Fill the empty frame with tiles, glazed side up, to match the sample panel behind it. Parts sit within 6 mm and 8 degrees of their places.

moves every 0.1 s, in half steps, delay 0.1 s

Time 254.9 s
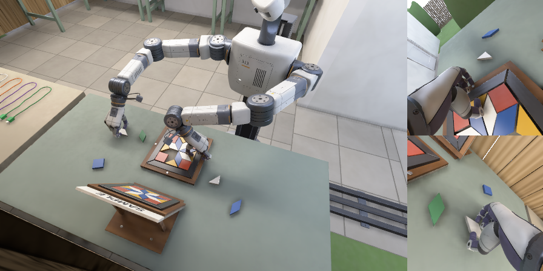C551 R406693411500600500471500404015t517525607i518566608m507543572r490540564l479539557e437642513 L498690375499600493406501534022t516479606i517427608m507457573r490459561l478461556e554628388

R500472500i501494497m500500497r500500497l501500498 L508476488500504500500r500500502
R506456497500496500500m500500497r500500497l500500498 L518468475501510499500r500500502l501500502
R516452491500488500500m500500497r500500497l500500498 L530472461501516499500r500500502
R535462479500476500500 L540482446501522499500r500500502
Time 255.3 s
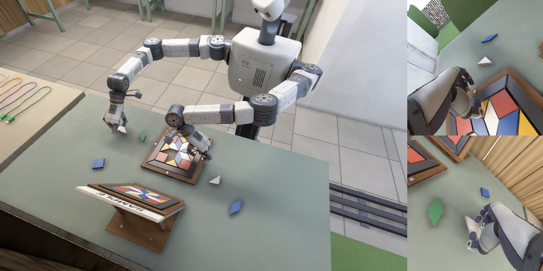C551 R406687411500600500473500404014t518526607i517566608m507543568r490540560l479539555e437641513 L500685371499600494407501538022t516479606i517427608m507457574r490459564l479461558e556626386

R556472467500462500500m500500497r500501497l500501498 L546494432503528500500
R577484456500448500500 L552498424503530500500e564468454
R592492447500436500500 L555500424503530500500e568464458
R602498443500430500500m500501498r499501499l500501499 L555498427501530499500e566472463
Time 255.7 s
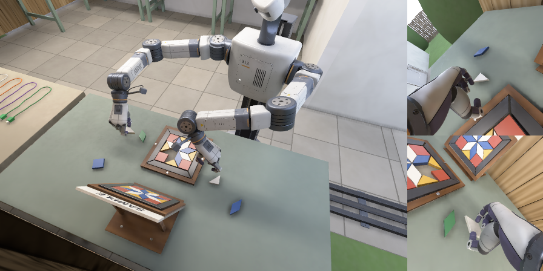C551 R419682404500600500502500400014t518526607i517566608m507544565r490541557l479541552e436640508 L510684357498600496417501555022t516479606i517427608m507457574r490459566l479461559e568621377

R605500440501428499500 L554500425501530499500e569480466
R607500439501426499500 L554500423501530499500
R607500439500426500500m500501499r500501499 L554502423503530497500
R604502441499428499500e523506402 L554502425501530499500
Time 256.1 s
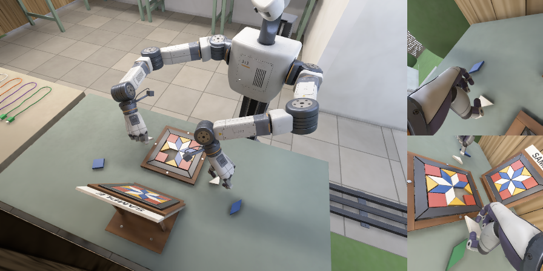C551 R440682391500600500552501414015t518526607i517566608m507545563r490541557l478541552e437643492 L521684342499600498430501572022t516479606i517427608m507457574r490459566l479461559e582616369

R605506440499428499500e532504394 L554506425501530499500
R598510444500432500500e539502392 L552514430501530499500
R585516451500442500500 L545526439501526499500
R564518463500456500500 L531528454500518500500
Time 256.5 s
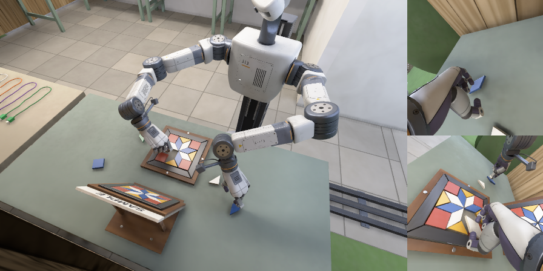C551 R461683379500600500586500449015t518526607i517566608m507545563r490542556l478541551e443644471 L531686327500600500447500585022t516479606i517427608m507457574r490459566l479461559e595616365

R542518477501470499500 L519524471500512500500
R522512488500484500500 L510514485
R509504495500494500500 L506506495
R503500500500498500500 L501502499
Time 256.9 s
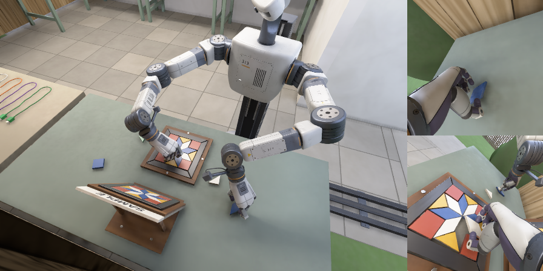C551 R469686375500600500594500466015t518526607i517566608m507545563r490542556l478541551e450645460 L535690322500600500454500589022t516479606i517427608m507457574r490459566l479461559e601618363

L500502500
R500500500
hold
L500500500500502500500
R500500500
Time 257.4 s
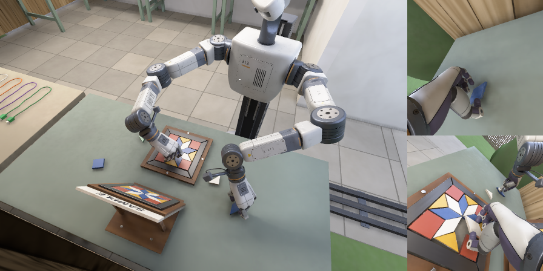C551 R469686375500600500594500467015t518526607i517566608m507545563r490542556l478541551e450645459 L535691321500600500454500589022t516479606i517427608m507457574r490459566l479461559e601618363

hold
hold
R500502500503500500500 L500502500
R500506500504498502500 L499506501
R500512500 L499510501
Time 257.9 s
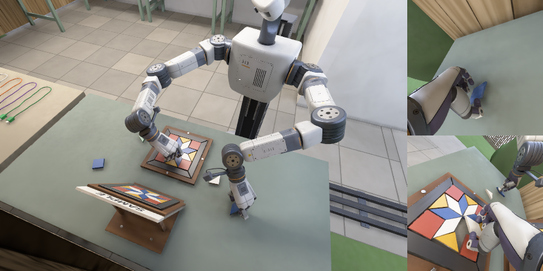C551 R469687375500600501594500467015t518526607i517566608m507545563r490542556l478541551e450645459 L535691321500600500454500589022t516479606i517427608m507457574r490459566l479461559e602619363

R499518501 L500510500
R499516501 L500508500
R500510500 L500504500
L500502500
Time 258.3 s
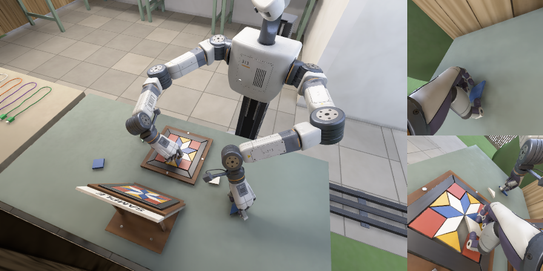C551 R469690375499600502595501468015t518526607i517566608m507545563r490542556l478541551e451647459 L535693322500600500454500589022t516479606i517427608m507457574r490459566l479461559e601620363

hold
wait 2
Rt500502499i501497499 Lt501495500i500505499
Rt500499500i500499500
Rt500498500i500502500 Li501505500
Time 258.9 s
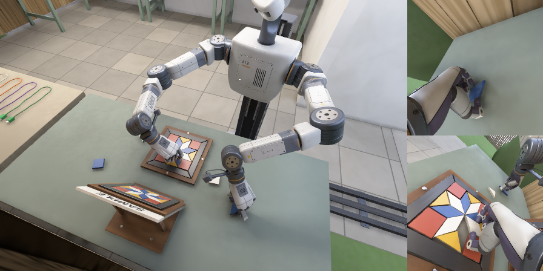C551 R469690375499600502595501468015t518525607i518566608m507545563r490542556l478541551e451647459 L535693322500600500454500589021t516478606i517428608m507457574r490459566l479461559e601620363

Rt499495500i499505500 Li500505500
Ri499507500m500499503r500499502l500499502 Lt500499500i500505500
Rm500499506r500497503l500499504 Li500501500
Rr500499506l500499503 Lt500500499i500502499
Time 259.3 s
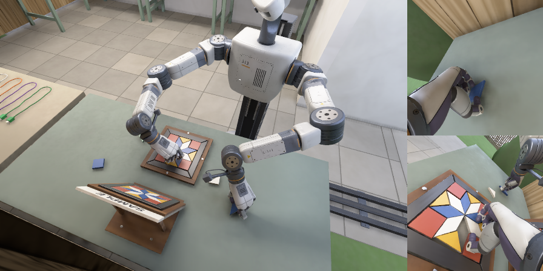C551 R469690375499600502595501468022t517521607i517571608m507545563r490542557l478541552e451647459 L535693322500600500454500589015t517475606i517433608m507457574r490459566l479461559e601620363

Rm500500506l501498503 Lt500497499i501504498m500500498r500500498l500499498
Rm500500505r500499503l501498503 Lt500496498i501506497m500500497r500500497l500500497
Rt500500499m500499505r500500502l501499503 Lm500500497
R500498500r500500502 L500490500t500494498i501508497m500500497r500500497l501500498
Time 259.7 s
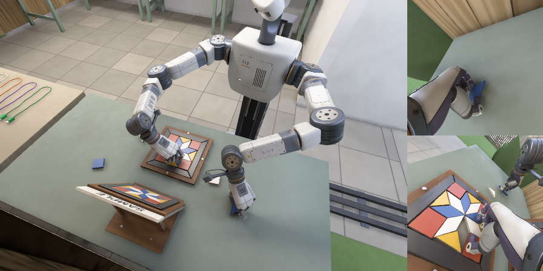C551 R469690375500600502595501468023t517520607i517573608m507544571r490540562l479539556e451647459 L535693322500600500454500589014t517475606i517433608m507457572r490459564l479461558e601620363

R500494500r500500502l500500502 L500472500m500500497r500500497l501499498e500480503
R494484503500502500500r500500502 L496456504499502499500m500500497l501499498
R486470505500504500500 L485454514501506499500m500500497r500500497l500500498
R473464509500510500500 L466462529500510500500m500500497l500500498
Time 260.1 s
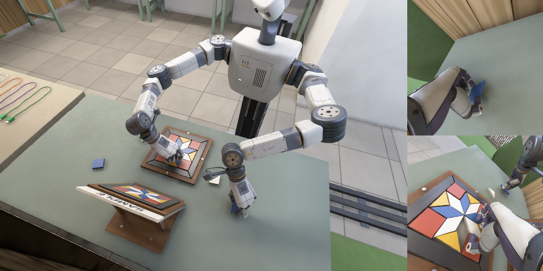C551 R469689375499600502594501467023t517520606i517573608m507543574r490540565l479538559e451646459 L535688322500600500455500589014t517475607i517434608m507457568r490459560l479460555e602616363

R457466516499516499500 L448474543500516500500
R440470521499520499500e476482536 L429484561500524500500m500500497r500499498l500499498e457486513
R424472527500524500500e475480540 L411492575500530500500e444488516
R418474530500528500500e476482542 L404498584500532500500e434494520
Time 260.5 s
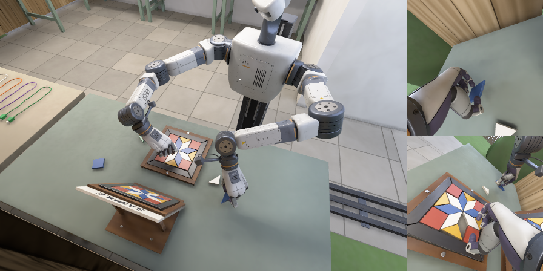C551 R461682378500600501591500458023t517520606i517573608m507543574r490540565l478538559e447643464 L525682330500600500465500594014t517475607i517434608m507456565r490459558l479460553e596613365

R415476530500530500500 L401500587500532500500m500499499r499499499l500499499e431502523
R417476528500530500500 L402500586500532500500e430504527
R417474528499530501500 L401500584500534500500e431502532
R418474530499530501500 L401500584500534500500i501507497m500499500r500499499e429504536
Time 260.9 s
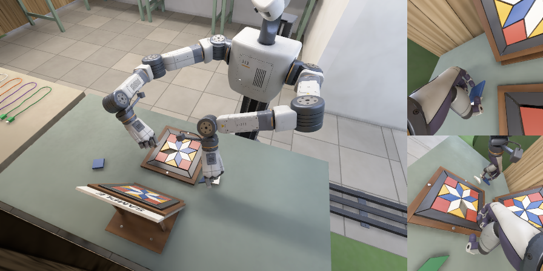C551 R443676384501600502580500440023t517520606i517573608m507543574r490540565l478538559e443640472 L505682348501600500487500599015t517475607i517434608m507456563r490458557l478459551e583613370

R417476531500528500500 L401500584501534501500e429508539
R415476530500528500500 L401502584501532501500e434526537
R415474530499530501500 L401506584500532500500e432558536
R423476526499528501500 L407512582500532500500e437580535
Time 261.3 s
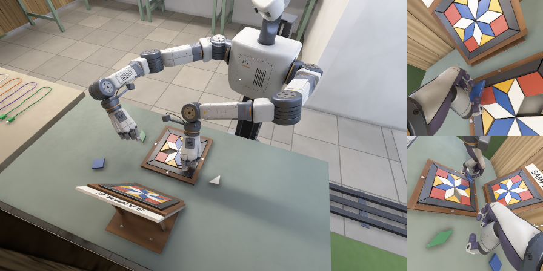C551 R426671390501600501566500425023t517520606i517573608m507543574r490540565l478538559e440637478 L485682365501600500511500599015t517475607i517434608m507455563r490457556l478459551e568615378

R434480523499524501500 L420516569500528500500e448580535
R450484517500518500500 L442518552500520503500e461570528
R467490512500512500500 L462516533500512503500e477544522
R483496505 L480512516499508501500e485520514
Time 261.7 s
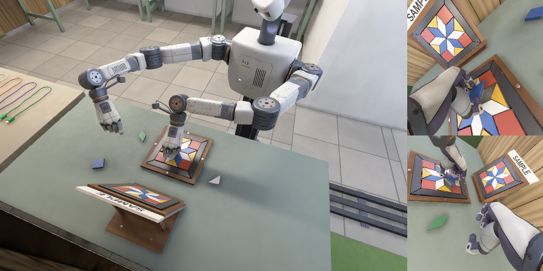C551 R412667395501600500552499415023t517520606i517573608m507543574r490540565l478538559e439634481 L468685380501600500530500595015t517475607i517434608m507455563r490457556l478459551e557631385

R493498501500502503500 L491506508e497508506
R499498501 L497502503
hold
hold
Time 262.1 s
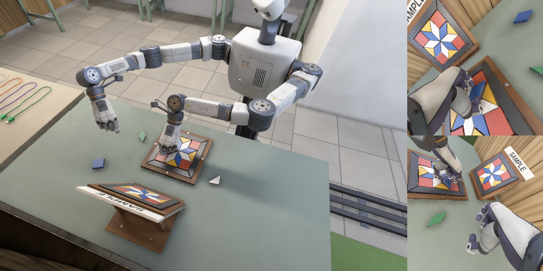C551 R410666396500600500550500413023t517520606i517573608m507543574r490540565l478538559e439633481 L465686382501600499534500594015t517475607i517434608m507455563r490457556l478459551e555633387

hold
L501502499504502504500
L503506497507502504500
L503514497506502503500
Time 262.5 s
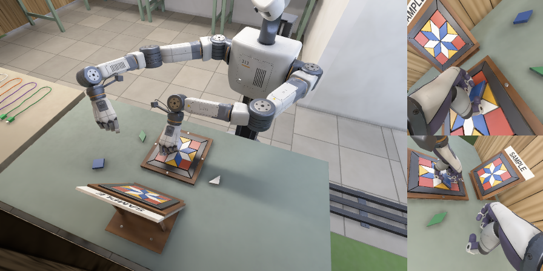C551 R410666396500600500550500413023t517520606i517573608m507543574r490540565l478538559e439633481 L465686382500600500534500594015t517475607i517434608m507455563r490457556l478459551e556634386

L503518500
L500516500
L500510500
L497504500
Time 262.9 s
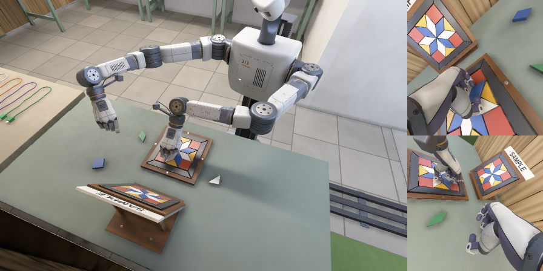C551 R410666396500600500550500413023t517520606i517573608m507543574r490540565l478538559e439633481 L466690382498600503535498594015t517475607i517434608m507455563r490457556l478459551e557636385

L496500501
hold
hold
hold
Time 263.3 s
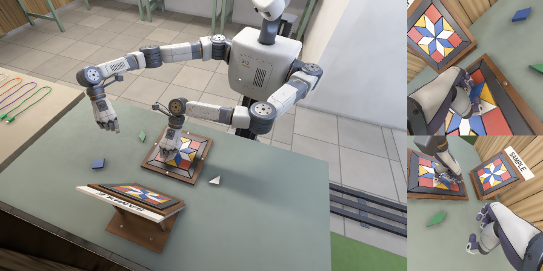C551 R410666396500600500550500413023t517520606i517573608m507543574r490540565l478538559e439633481 L465690382498600503535498594015t517475607i517434608m507455563r490457556l478459551e556636386

Lt500495497i501505498
Lt500498499i500502499
Lt500501500i500499500
Lt500504501i500497500
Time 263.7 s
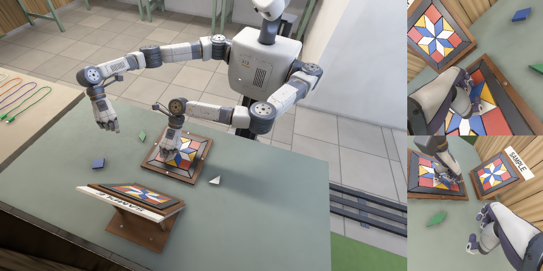C551 R410666396500600500550500413023t517520606i517573608m507543574r490540565l478538559e439633481 L465690382498600503535498594015t517474607i517433608m507455563r490457556l478459551e556636386

Lt499506500i499495500
Li499494500m500501505r500500503l500500503
Lt499502499m500501506r500501504l500501503
Lm500500506r500502507l501502506
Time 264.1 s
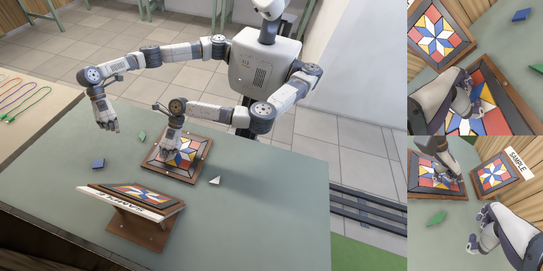C551 R410666396500600500550500413023t517520606i517573608m507543574r490540565l478538559e439633481 L465690382498600503535498594023t517480607i516428608m507456566r490458558l478459552e556636386

Lm500500506r500501504l500501504
L500496500m500501505r500499503l500500503
L503488500r500500502l500500502
L513476496r500500502
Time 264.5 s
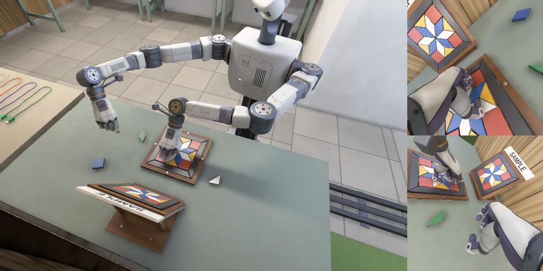C551 R410666396500600500550500413023t517520606i517573608m507543574r490540565l478538559e439633481 L465689382498600503535498594023t516480606i516427608m507456573r490458563l478460557e556636386

L527466491m499500501
L550462481r500501501l501500501
Re500500500 L572464474m500500501r500501501e564474448
L595468466e583476439
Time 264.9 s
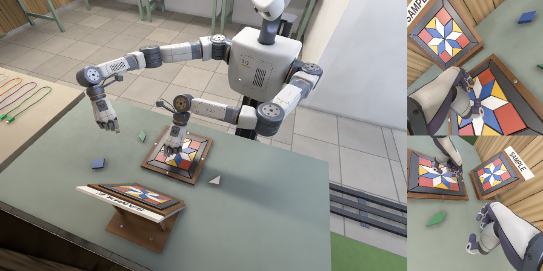C551 R410666396500600500550500413023t517520606i517573608m507543574r490540565l478538559e439633481 L472683379498600502535498594023t516480606i516427608m506457574r490459565l479460559e561633381

L609470461499500499500r500500501l500501501e598482438
L617470459e608480443
L619470457
L617472459500500497500
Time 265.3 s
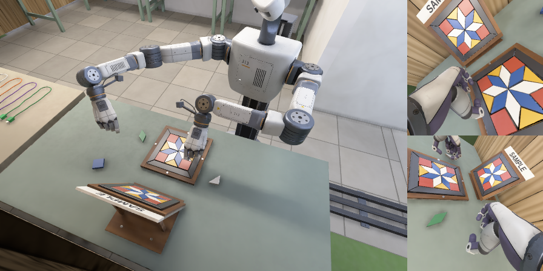C551 R410666396500600500550500413023t517520606i517573608m507543574r490540565l478538559e439633481 L495676372498600501535500594023t516480606i516427608m506457574r490460566l479461560e581629368

L617472459
L619470457e621482477
L616470460499500499500
L603474464
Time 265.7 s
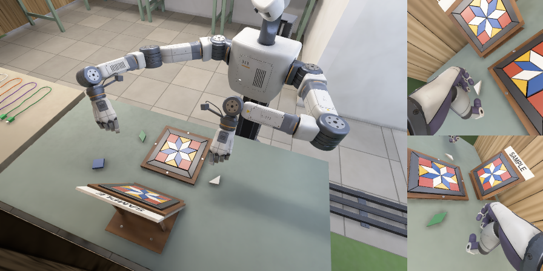C551 R410666396500600500550500413023t517520606i517573608m507543574r490540565l478538559e439633481 L519670363499600501535500594023t516480606i516427608m506457574r490460566l479461560e605626361

L585480470
L557486479
L536492488
L516496493
